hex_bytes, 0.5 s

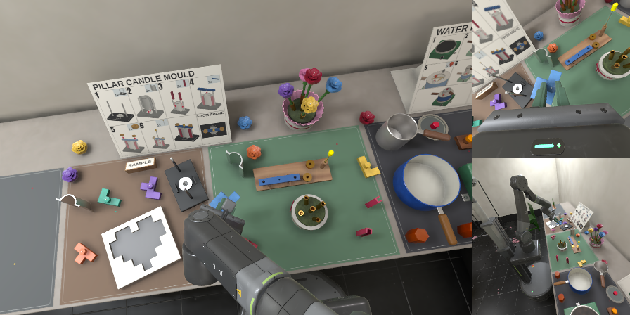R -55 773 164, 15 75 64, 93 12 -36, 17. Base. Camera 1775, -4 93 36, 100 4 0

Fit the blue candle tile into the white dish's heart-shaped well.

50D2DD6CC63566196FFF5800800800
